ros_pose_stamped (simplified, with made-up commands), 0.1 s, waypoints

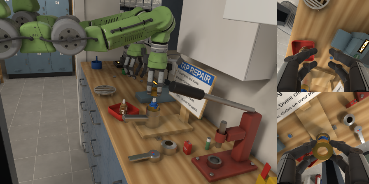R 581 -95 173, 0 -1 -100, -30 -95 1, 27, tips 20 -21 145, 18 22 145, -18 20 145, -18 -21 145. L 542 122 163, 0 0 -100, 84 54 0, 27, tips 18 21 147, 18 -21 147, -18 -22 147, -18 22 147. Base. Camera 379 -820 477, 17 91 -39, 98 -16 6
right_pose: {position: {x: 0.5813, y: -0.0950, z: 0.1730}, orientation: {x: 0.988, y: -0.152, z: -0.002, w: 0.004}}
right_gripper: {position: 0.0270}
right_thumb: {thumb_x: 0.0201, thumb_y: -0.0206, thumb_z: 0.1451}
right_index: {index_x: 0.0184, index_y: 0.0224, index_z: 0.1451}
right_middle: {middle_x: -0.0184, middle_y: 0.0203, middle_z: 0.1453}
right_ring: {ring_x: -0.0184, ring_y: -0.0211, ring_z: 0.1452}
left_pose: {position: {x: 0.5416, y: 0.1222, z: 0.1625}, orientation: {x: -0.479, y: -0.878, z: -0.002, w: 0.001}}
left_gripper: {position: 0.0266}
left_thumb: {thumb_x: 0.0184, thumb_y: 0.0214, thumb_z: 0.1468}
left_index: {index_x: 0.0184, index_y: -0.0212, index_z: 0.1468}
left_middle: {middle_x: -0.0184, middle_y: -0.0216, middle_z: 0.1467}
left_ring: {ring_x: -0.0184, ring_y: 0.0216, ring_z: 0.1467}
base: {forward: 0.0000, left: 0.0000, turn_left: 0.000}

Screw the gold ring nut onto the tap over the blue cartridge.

right_pose: {position: {x: 0.5814, y: -0.0949, z: 0.1570}, orientation: {x: 0.994, y: -0.107, z: 0.000, w: -0.002}}
right_gripper: {position: 0.0119}
right_thumb: {thumb_x: 0.0183, thumb_y: 0.0075, thumb_z: 0.1310}
right_index: {index_x: 0.0194, index_y: -0.0186, index_z: 0.1221}
right_middle: {middle_x: -0.0174, middle_y: -0.0207, middle_z: 0.1213}
right_ring: {ring_x: -0.0174, ring_y: 0.0190, ring_z: 0.1222}
left_pose: {position: {x: 0.5410, y: 0.1216, z: 0.1629}, orientation: {x: -0.480, y: -0.877, z: 0.001, w: -0.004}}
left_gripper: {position: 0.0273}
left_thumb: {thumb_x: 0.0184, thumb_y: 0.0217, thumb_z: 0.1461}
left_index: {index_x: 0.0184, index_y: -0.0213, index_z: 0.1468}
left_middle: {middle_x: -0.0184, middle_y: -0.0211, middle_z: 0.1460}
left_ring: {ring_x: -0.0184, ring_y: 0.0210, ring_z: 0.1460}
base: {forward: 0.0000, left: 0.0002, turn_left: 0.000}
